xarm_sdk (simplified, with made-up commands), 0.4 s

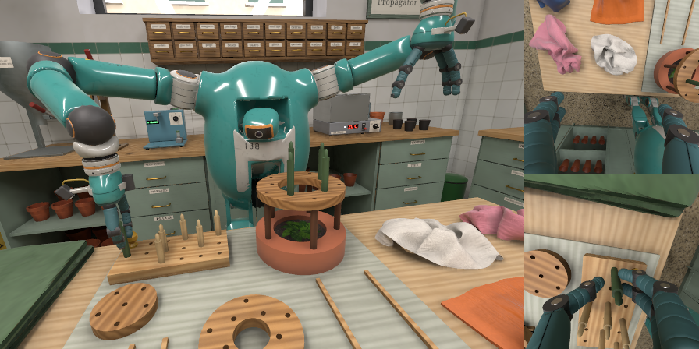R 388 -369 888, -3 1 -100, -98 -22 3, 19, tips 0 -19 146, 12 17 147, -12 18 147. L 370 337 1159, 1 0 -100, 0 -100 0, 126, tips 0 75 145, 12 -74 147, -12 -74 147. Base. Camera 899 -151 1160, -94 17 -30, 19 98 -4
right.set_servo_cartesian([388.0, -368.9, 888.4, 178.5, 0.7, -77.6])
right.set_gripper_position(128)
right.move_thumb(0.0, -18.7, 146.0)
right.move_index(11.5, 17.2, 146.7)
right.move_middle(-11.5, 17.5, 146.9)
left.set_servo_cartesian([370.1, 336.7, 1158.8, -179.8, -0.3, 0.0])
left.set_gripper_position(850)
left.move_thumb(0.0, 75.1, 145.4)
left.move_index(11.5, -74.0, 146.6)
left.move_middle(-11.5, -74.0, 146.6)
base.move(0.0, 0.0, 0.0)

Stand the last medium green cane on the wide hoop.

right.set_servo_cartesian([386.9, -368.9, 886.8, 178.3, 0.7, -77.6])
right.set_gripper_position(58)
right.move_thumb(0.0, -12.7, 146.0)
right.move_index(11.5, 12.2, 146.7)
right.move_middle(-11.5, 11.5, 147.0)
left.set_servo_cartesian([370.2, 336.7, 1157.4, -179.8, -0.2, 0.0])
base.move(-0.1, 0.0, 0.0)
